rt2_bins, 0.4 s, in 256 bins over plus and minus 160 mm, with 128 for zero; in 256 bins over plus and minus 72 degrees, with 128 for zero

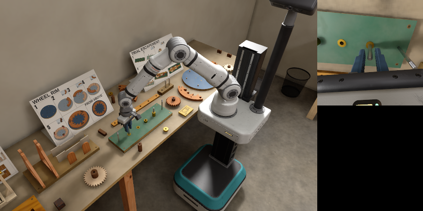R 517 -340 53, 0 0 -100, 98 17 0, 21. Base. Camera 1116 443 1113, -55 -50 -67, -67 74 0

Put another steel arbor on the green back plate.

0 128 128 130 128 128 128 207 128 128 128
